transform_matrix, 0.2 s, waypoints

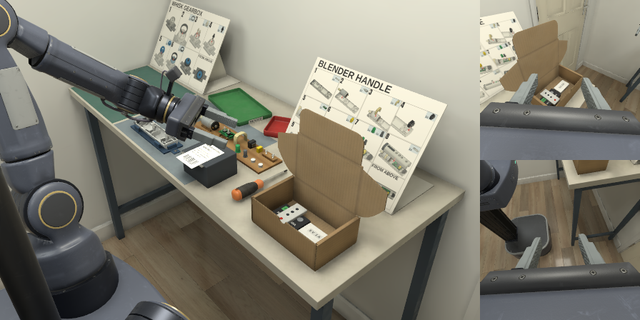R 355 -535 170, 7 80 -60, 100 -9 -1, 60. L 444 133 271, 58 -75 -32, -80 -59 -6, 72. Base. Camera -49 -554 766, 50 66 -56, 78 -62 -3
right matrix: 0.057 0.996 0.067 0.355 0.600 -0.088 0.795 -0.535 0.798 -0.006 -0.602 0.170; gripper: 0.060
left matrix: 0.145 -0.804 0.577 0.444 -0.293 -0.592 -0.751 0.133 0.945 -0.061 -0.321 0.271; gripper: 0.072
base: 0.000 0.000 0.000

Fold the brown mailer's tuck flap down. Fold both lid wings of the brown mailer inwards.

right matrix: 0.054 0.996 0.066 0.382 0.554 -0.085 0.828 -0.496 0.831 -0.009 -0.556 0.181; gripper: 0.027
left matrix: 0.258 -0.746 0.614 0.433 -0.373 -0.663 -0.648 0.138 0.891 -0.062 -0.450 0.278; gripper: 0.039
